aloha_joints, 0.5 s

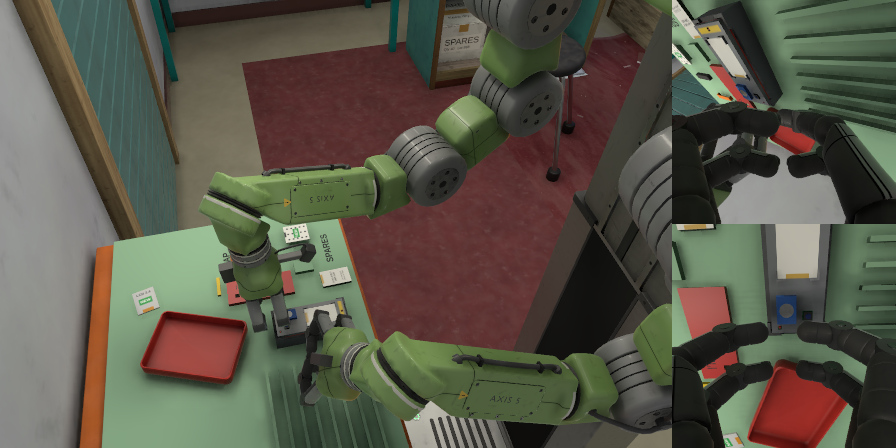R joints -17 -12 60 59 121 148 44, 458 -80 890, -9 -1 -100, -4 100 0, 21, tips 18 -19 130, 18 18 130, -18 17 130, -18 -17 130. L joints -6 -33 32 112 64 -99 -63, 405 28 907, 35 -59 -73, 31 81 -50, 0, tips 1 0 147, 18 -11 108, -18 -11 109, -18 11 109. Torso joints 746. Base. Camera 434 463 1664, -11 -67 -73, -98 18 -2
[-0.097, -0.582, 0.551, 1.947, 1.118, -1.730, -1.092, 0.00, 0.001, 0.000, 0.147, 0.018, -0.011, 0.108, -0.018, -0.011, 0.109, -0.018, 0.011, 0.109, -0.289, -0.205, 1.051, 1.032, 2.110, 2.586, 0.775, 0.16, 0.018, -0.019, 0.130, 0.018, 0.018, 0.130, -0.018, 0.017, 0.130, -0.018, -0.017, 0.130, 0.746, 0.000, 0.000, 0.000]

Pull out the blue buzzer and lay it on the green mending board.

[-0.097, -0.582, 0.550, 1.947, 1.119, -1.729, -1.092, 0.00, 0.001, 0.000, 0.147, 0.018, -0.011, 0.108, -0.018, -0.011, 0.109, -0.018, 0.011, 0.108, -0.296, -0.203, 1.054, 1.019, 2.107, 2.598, 0.773, 0.17, 0.018, -0.019, 0.130, 0.018, 0.019, 0.130, -0.018, 0.019, 0.130, -0.018, -0.019, 0.130, 0.746, 0.000, 0.000, 0.000]
